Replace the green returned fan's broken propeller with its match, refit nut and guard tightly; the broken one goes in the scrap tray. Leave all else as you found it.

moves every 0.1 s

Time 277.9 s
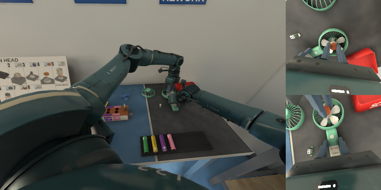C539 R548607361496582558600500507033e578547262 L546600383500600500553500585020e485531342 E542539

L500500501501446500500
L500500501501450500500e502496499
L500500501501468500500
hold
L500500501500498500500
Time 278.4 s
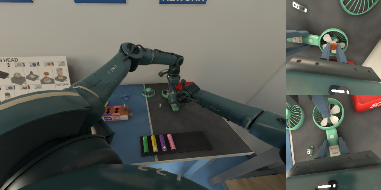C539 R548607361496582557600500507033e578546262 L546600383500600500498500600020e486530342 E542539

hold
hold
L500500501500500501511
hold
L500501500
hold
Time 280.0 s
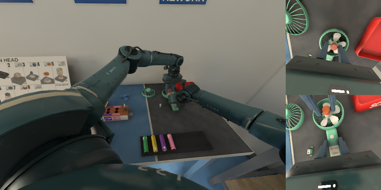C539 R549607361496582557600500507033e578546262 L546600383500600500600500505031e485532343 E542539

L500501501499557500500e498502500
L499501501500557500500
L500501500500557500500
L500501500499557500500
L501501501499557500500e502502500
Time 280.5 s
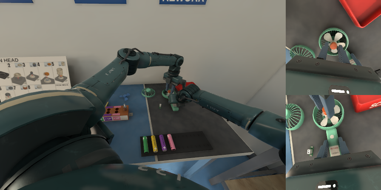C539 R549607361496582557600500507033e578547262 L546600383500600500556500417031e484535343 E542539

L500501501499557500500
L500501501500557500500
L500501501500557500500e500502501
L500501501499557500500
L501501500499557500500
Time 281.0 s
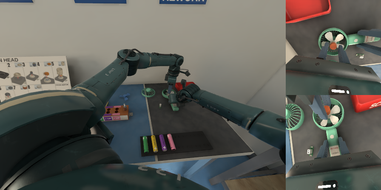C539 R549607361496582557600500507033e578547262 L546600384500600500458500409031e484535343 E542539

L500501500500557500500e499501501
L500501501500557500500
L500500501500557500500
L500501501499557500500e500501500
L500501501499557500500
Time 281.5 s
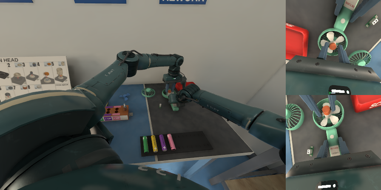C539 R549607361496582557600500506033e578547262 L545600383500600500401500488031e483537344 E542539

L501501500499557500500
L500502500499554500500
L500501501500535500500
hold
L501500501500502500500
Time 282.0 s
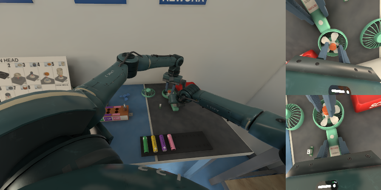C539 R549608361496582557600500506033e578547262 L546600383500600500418500557031e483538344 E542539

L500501501500500500469
hold
hold
hold
L499501501500496500500
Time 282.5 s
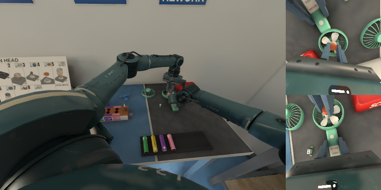C539 R549608361496582557600500507033e578547262 L546600383500600500418500557021e483538344 E542539

L499501501500477500500e501495500
L499501501500456501500
L499501501500445501500
L499501502501442500500
L499501502501442501500e502496499
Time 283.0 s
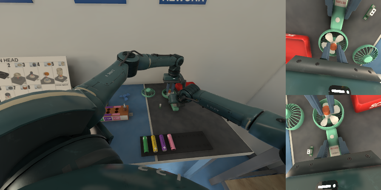C539 R549607361496582558600500507033e578547262 L546600383501600500401501489021e483537344 E542539

L499501502501442501500
L498501502501442501500
L498501501500442501500
L498501501500442500500e499496500
L498501501501443501500
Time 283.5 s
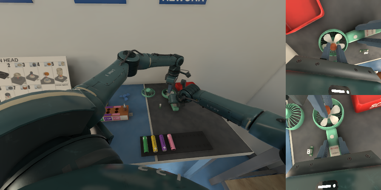C539 R549607361496582558600500507033e578547262 L546600383501600500449500414021e484536343 E542539

L498501501501443501500
L499501501500442501500e501496498
L499501500501442500500
L499501500501443501500
L499500500500443501500
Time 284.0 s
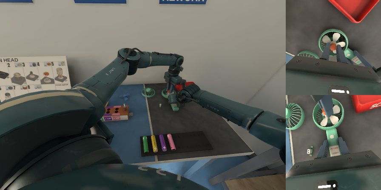C539 R549607361496582557600500508033e578547262 L546600384501600500556500417021e484534343 E542539

L499500500500442501500e501495498
L499500499500442501500
L499500499500443501500
L500500499501443501500e502496499
L500500499501443501500
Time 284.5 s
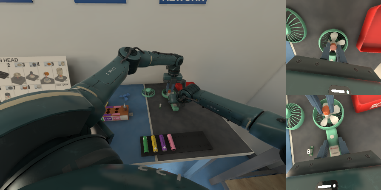C539 R549607361496582557600500507033e578547262 L546600384500600500600499505021e485533343 E542539

L500500499500442501500
L500500499500442500500e502495499
L500500499500443500500
L500500499500443500500
L501500499500443500500e503494498
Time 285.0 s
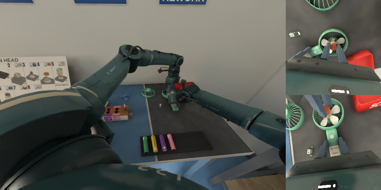C539 R549607361496582557600500507033e578547262 L545600384500600500547500588021e485531342 E542539

L501500500500447500500
L501500500500466500500
L500500500500486500500
hold
hold
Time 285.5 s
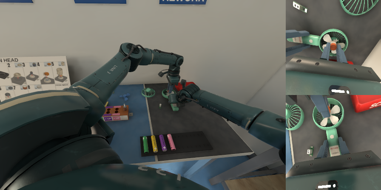C539 R549607361496582557600500507033e578547262 L545600383500600500497500600021e486530342 E542539

L500500500500501500510
hold
hold
hold
L500501501500503500500
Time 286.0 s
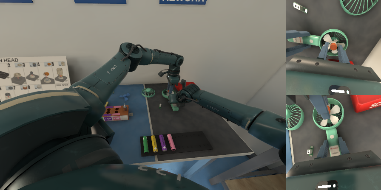C539 R549607361496582557600500507033e578547262 L546600383500600500498500600031e486530342 E542539

L500501501500522500500
L500502501500544500500
L500502501499555501500e500503499
L500501501499556501500
L501500500499557500500
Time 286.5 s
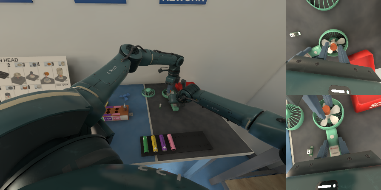C539 R549607361496582557600500507033e578547262 L546600383500600500564500577031e486531342 E542539

L500501501499557500500
L500501501499557500500e499502500
L500501500500557500500
L501500500500557500500
L500501501499557500500e500504501
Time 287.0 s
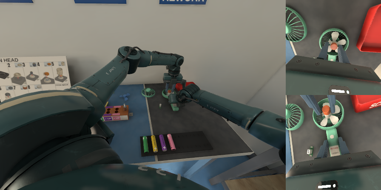C539 R549607361497582557600500506033e578547262 L546600383500600501599500485031e484533343 E542539

L500501501499557500500
L500501500499557500500
L500501500499557500500e500501500
L500501501499557500500
L501500501500557500500
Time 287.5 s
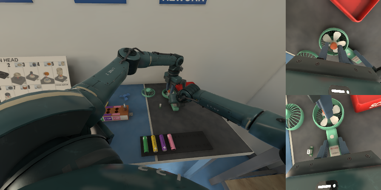C539 R549607361497582557600500506033e578547262 L546600383500600500538500408031e484534343 E542539

L500501501500558500500
L500501501499557500500e501501500
L500501500499557500500
L500501500500557500500
L500502501500557500500
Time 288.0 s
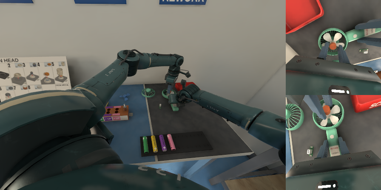C539 R549608361497582557600500506033e578547262 L546600383500600500441500420031e483536343 E542539

L500501501499557500500e501502500
L500500500499557500500
L500500500500557500500
L500501501500558500500e499500500
L501501501499558500500
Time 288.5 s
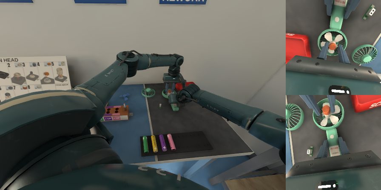C539 R549607361497582557600500506033e578547262 L545600383500600500400500509031e483537344 E542539

L501501501499553500500
L500501500500534500500
L499501501500513500500
hold
L501501501500500500469
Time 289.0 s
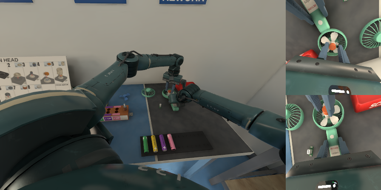C539 R549607361497582557600500506033e578547262 L545600384500600500418500557031e483537344 E542539

L501501500
hold
hold
L499501501500496500500
L499501501500477500500e500497500
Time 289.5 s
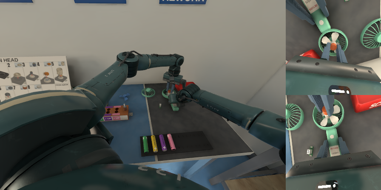C539 R549607361497582557600500507033e578547262 L546600383500600500417500556020e483537344 E542539

L499501501500456500500
L499501501500445500500
L499501501500443501500e502497499
L498501502500442501500
L498501502501442501500
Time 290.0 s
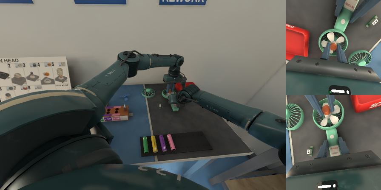C539 R549608361496582557600500507033e578547262 L546601383500600500405500469020e484537343 E542539

L498501502501442501500e499498499
L498501501501442501500
L498501501501442501500
L498501501501442500500e499494500
L498501501501442500500
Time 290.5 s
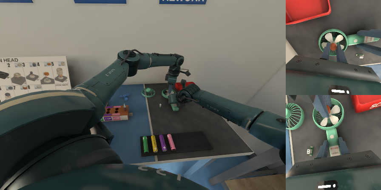C539 R549607361496582557600499508033e578547262 L546600383500600500477500403020e484535343 E542539

L498501501501442501500
L498501500500442501500
L499501500501442501500e501496499
L499501500501442501500
L499501499500442501500
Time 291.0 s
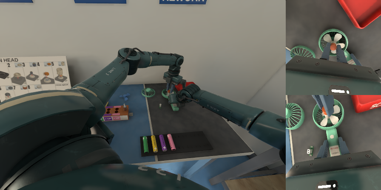C539 R549607361496582557600500508033e578547262 L546600384501600500572500430020e484534343 E542539

L499501499500442501500e502496499
L499501499500442501500
L499501499500442501500
L500501499500443501500e503495498
L500501499500442501500
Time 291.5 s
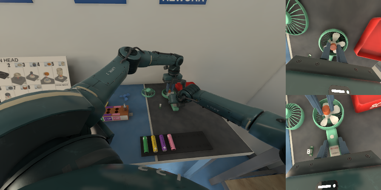C539 R549607361496582558600500508033e578547262 L546600384501600500599499515020e485532343 E542539

L500500499500442501500
L500500499500442501500
L500500499500443500500e502494499
L500500499501443500500
L500500500501447501500
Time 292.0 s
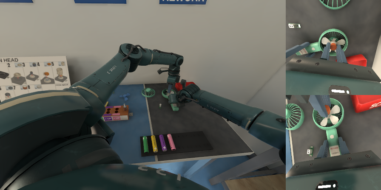C539 R549607361496582557600500507033e578547262 L545600384500600500528500596020e485530342 E542539

L501500500500465500500
L501500500500486500500
hold
hold
L500500500500500500511
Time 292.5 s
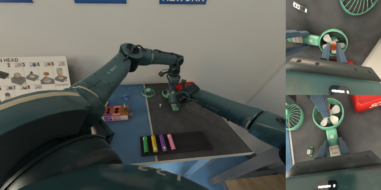C539 R549607361497582557600500506033e578547262 L546600383500600500498500600020e486530342 E542539

hold
hold
L500501501
L500502501500504500500
L500502501500523500500
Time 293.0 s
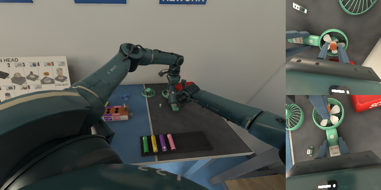C539 R549607361497582557600500506033e578547262 L546600383500600500499500600031e486530342 E542539

L500501501500544500500e500501501
L500500501499554500500
L500500500499557500500
L500501500499557500500
L500501501500557500500e499502501
